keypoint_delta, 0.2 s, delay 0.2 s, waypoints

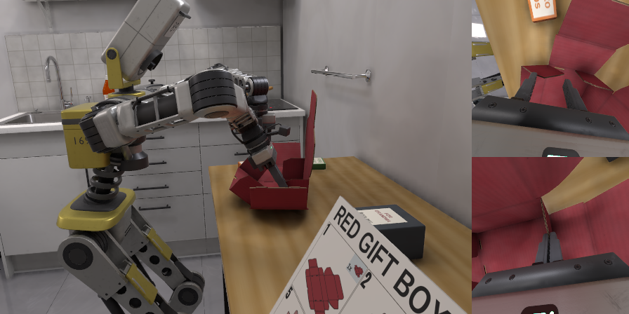R 115 359 1020, 48 87 -6, -14 0 -99, 2. L 63 316 1250, 0 100 -1, 99 0 -13, 53. Base. Camera 428, -1 26 97, 100 4 0

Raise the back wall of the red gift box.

R502503500495502496497502505 L520510500500500499500500501 B500500500
